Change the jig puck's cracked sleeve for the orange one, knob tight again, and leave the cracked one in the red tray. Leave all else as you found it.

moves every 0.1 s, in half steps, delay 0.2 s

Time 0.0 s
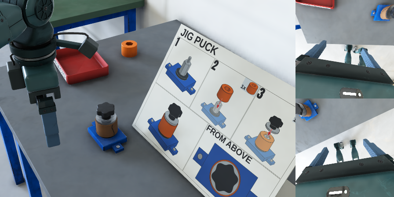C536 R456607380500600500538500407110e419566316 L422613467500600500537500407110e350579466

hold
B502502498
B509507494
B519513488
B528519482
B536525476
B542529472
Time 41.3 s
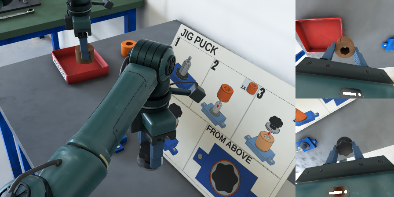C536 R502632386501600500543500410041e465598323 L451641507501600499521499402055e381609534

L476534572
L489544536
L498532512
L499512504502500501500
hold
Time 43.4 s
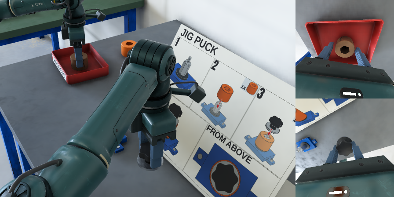C536 R502632386501600500543500410041e465598323 L444655524501600500523500403076e372622535

L563456538500470500500
L571484545500464500503
L578502550500460500500
L578504550502460501500
L578504550503460499500
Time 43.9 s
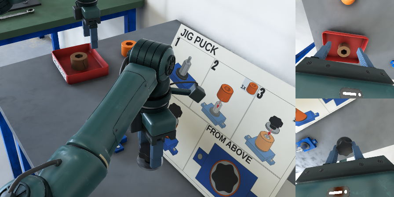C536 R502632386501600500543500410041e465598323 L457645532500600499546500411082e386608533

L578504550503460499505
L578504550501460498500
L575504546501462498500
L559502536503470499500
L540502525503480499500
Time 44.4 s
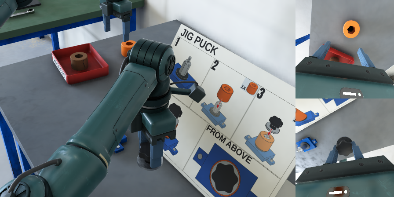C536 R502632386501600500543500410041e465598323 L478646545500600499574500433087e408602526

L520502514
hold
hold
hold
hold
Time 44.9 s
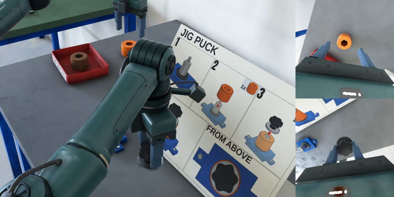C536 R502632386501600500543500410041e465598323 L485646549500600500582500442087e415601522

L496518499500502500496
L493538495500506500491
L495554496499508502500
L497556497500506500497
L499550497
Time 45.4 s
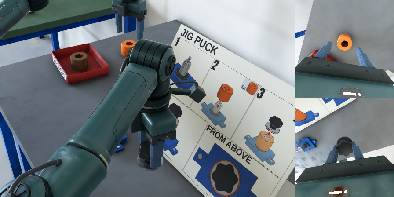C536 R502632386501600500543500410041e465598323 L484651548500600500580500440078e413604524

L498540499
L500522500
hold
hold
hold
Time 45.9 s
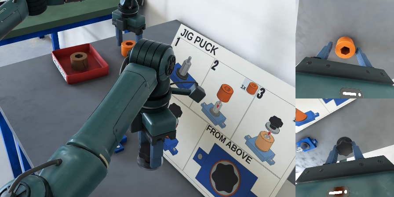C536 R502632386501600500543500410041e465598323 L484661548500600500579500439075e412607526

hold
L500500500500500500474
hold
hold
hold
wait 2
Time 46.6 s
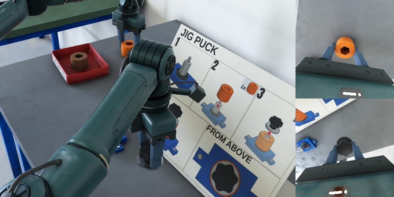C536 R502632386501600500543500410041e465598323 L484661548500600500579500439055e412607526

L500500500500500500492
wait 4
L500474500
L499446496e503472492
L499420480500504500500
L497414461500508500500
L495434432500512500500
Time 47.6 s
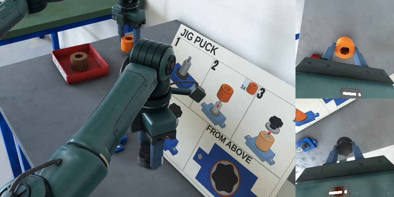C536 R502632386500600500543500410041e465598323 L484652547500600500578500438055e412603525

L491462407499516502500
L490482394499518502500
L488490391497518501500
L491492390498520499500
L491494390498520499500e499486496
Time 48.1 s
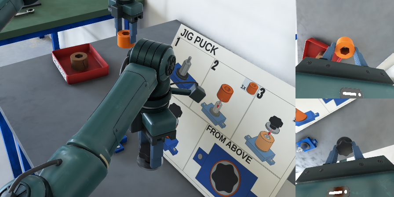C536 R502632386500600500543500410041e465598323 L482642524500600501569501428055e408599525

L490494388498520499500e508480490
L490494388497520501500
L490494388499520502500
L491494390500520500500
L491494390498520499500e529478474
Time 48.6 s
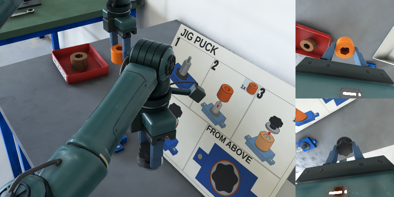C536 R502632386501600500543500410041e465598323 L479640492500600501553501415055e410595523

L491492390498518499500e532474469
L489492390498518499500e536474464
L489492390498520499500e540476461
L490494392500520500500e542476454
L491494390499520502500e544474448
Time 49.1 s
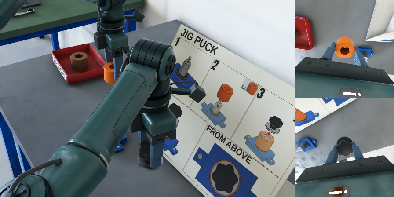C536 R502632386501600500543500410041e465598323 L476638466500600500539500408055e419588514

L491494390499520502500e544476444
L491494397498518499500e540480442
L492510423498514499500e530492458
L496524454498508499500
L498520482
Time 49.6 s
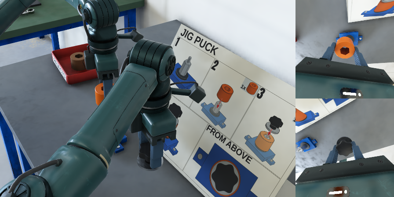C536 R502632385500600500543500410041e465598323 L474638440500600500524500403055e430583500

L499508496
hold
hold
L502514501500498500500
L502528501500496500500
L500532500
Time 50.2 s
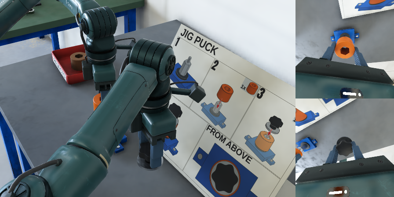C536 R502632386501600500543500410041e465598323 L474641437500600500522500403055e431584499

L500526500500498500500
L500524500
L500526500
L499530502
L499532502
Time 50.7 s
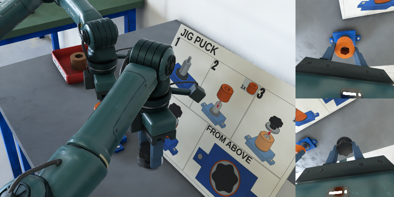C536 R502632386501600500543500410041e465598323 L474648437500600500525500403055e433587500

L500532500
L500530500e505504498
L500518500
hold
L499506502500500500500
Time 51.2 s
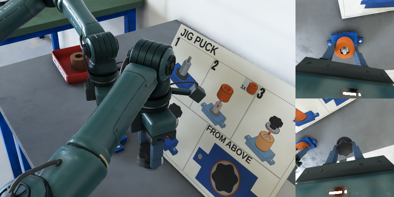C536 R502632386501600500543500410041e465598323 L474656437500600500525500403055e434589500

hold
L499506502500500500519
L499502502
L500492500500498500500
L500466500
R499498502 L500444500
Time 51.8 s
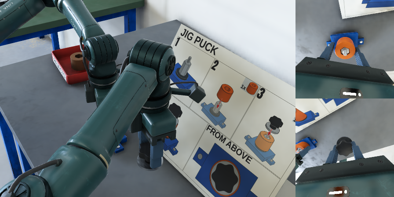C536 R502632386500600500543500410041e465598323 L474656437500600500525500403074e434589500

R493500514500496500500 L502420511
R485502531500492500500 L505412527
R471506556500486500500 L512434562e466486528
R462508576500480500500 L519466594e460504545
R455508588500478500500 L521486612e460516551
